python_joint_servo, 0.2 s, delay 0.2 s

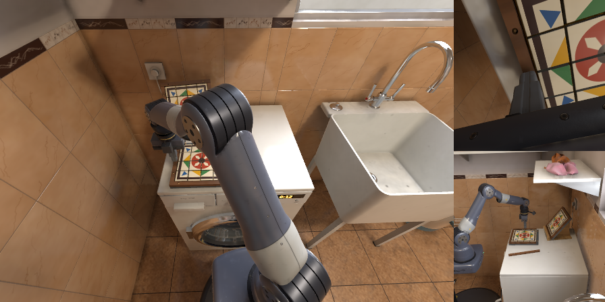R joints -34 46 66 0 68 38, 512 301 49, 0 0 -100, -7 -100 0, 0. Torso joints 448. Base. Camera 19 146 621, 66 -7 -75, -11 -99 0
arm.servo_j([-0.587, 0.807, 1.148, 0.000, 1.187, 0.662])
arm.gripper.move(0.000)
torso.move(0.448)
base.move(0.000, 0.000, 0.000)

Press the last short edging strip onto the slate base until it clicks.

arm.servo_j([-0.586, 0.818, 1.159, 0.000, 1.165, 0.661])
